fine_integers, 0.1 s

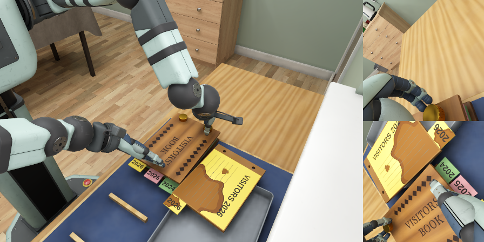R 432 179 145, 21 98 -3, 33 -10 -94, 25, tips 46 87 62, 22 121 81, 4 129 87, -15 119 85. L 490 340 70, 0 0 -100, 41 -91 0, 32, tips 13 -18 104, 20 -62 105, 6 -62 105, -8 -35 51. Base. Camera 717 -154 595, -40 61 -68, 84 55 1
43227,17940,14526,-16155,-1073,-4340,2524,4647,8711,6200,2214,12139,8068,356,12853,8651,-1455,11929,8507,48969,33970,7030,-30688,-6581,27,3163,1267,-1793,10417,1971,-6242,10532,578,-6191,10533,-843,-3492,5100,0,0,0

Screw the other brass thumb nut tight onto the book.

43151,17913,14135,-16183,-1046,-4265,2804,4656,8706,6202,2217,12247,7986,-40,13443,7863,-1479,12132,8202,49113,33994,6942,-28142,-13788,233,3149,1278,-1755,10419,1970,-6142,10532,574,-6271,10527,-841,-3387,5480,-1,-4,-3
